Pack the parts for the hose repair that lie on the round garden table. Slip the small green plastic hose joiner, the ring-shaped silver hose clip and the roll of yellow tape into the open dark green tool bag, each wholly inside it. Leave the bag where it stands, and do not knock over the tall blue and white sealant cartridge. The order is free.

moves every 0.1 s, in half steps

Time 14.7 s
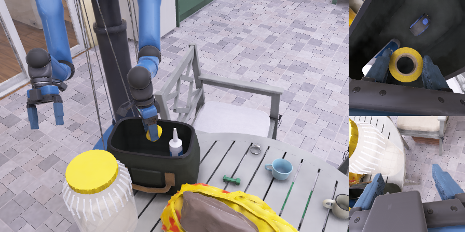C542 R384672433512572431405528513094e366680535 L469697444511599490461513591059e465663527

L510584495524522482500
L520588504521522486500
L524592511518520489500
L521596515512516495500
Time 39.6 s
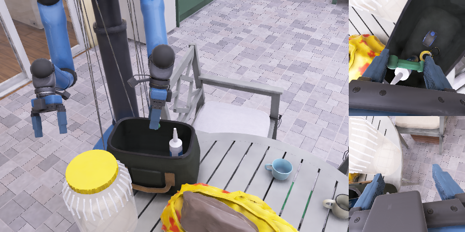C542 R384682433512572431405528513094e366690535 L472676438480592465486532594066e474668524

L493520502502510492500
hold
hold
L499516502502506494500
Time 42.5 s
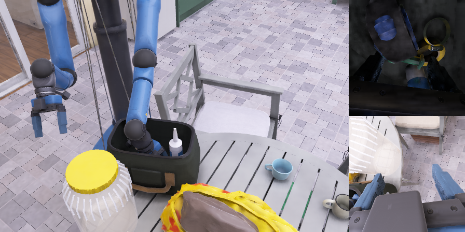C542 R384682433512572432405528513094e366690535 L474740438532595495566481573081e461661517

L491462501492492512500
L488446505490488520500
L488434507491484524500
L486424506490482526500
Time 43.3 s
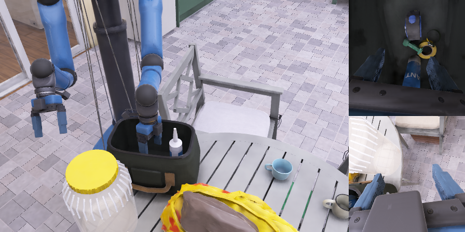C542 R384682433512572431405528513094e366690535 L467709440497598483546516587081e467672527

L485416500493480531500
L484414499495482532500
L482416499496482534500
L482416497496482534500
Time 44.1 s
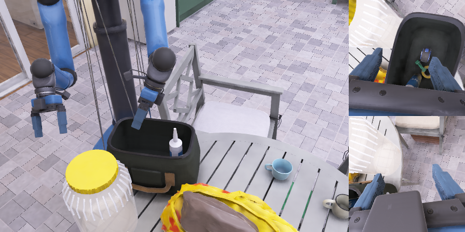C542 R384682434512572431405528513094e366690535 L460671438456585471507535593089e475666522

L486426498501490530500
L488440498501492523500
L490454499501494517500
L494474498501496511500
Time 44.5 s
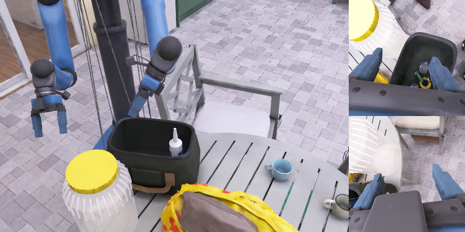C542 R384682434512572431405528513094e366690535 L457659438445578469496535594089e478662519

hold
hold
hold
hold
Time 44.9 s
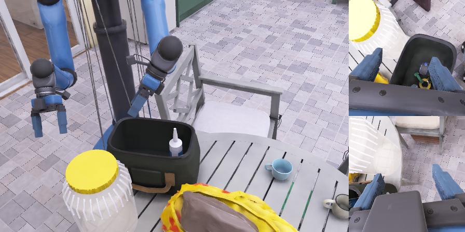C542 R384682433512572431405528513094e366690535 L457659438444577469495535594089e479662519

hold
hold
hold
hold
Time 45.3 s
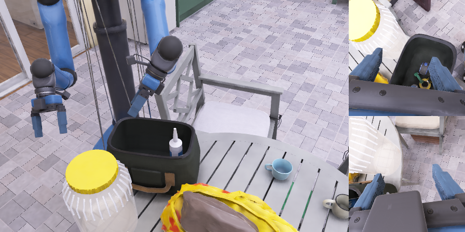C542 R384682434512572431405528513094e366690535 L457659438444577469496535594089e479662519

done
